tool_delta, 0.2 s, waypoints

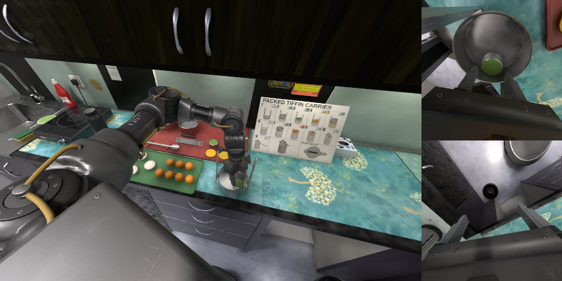R 605 335 -108, 0 100 0, -84 0 54, 110. L 124 591 367, 17 96 -22, 80 0 60, 58. Base. Head 33 44. Camera 662, 0 69 72, 100 0 0

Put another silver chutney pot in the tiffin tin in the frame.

R500500500 L511514475502506506500 B500500500
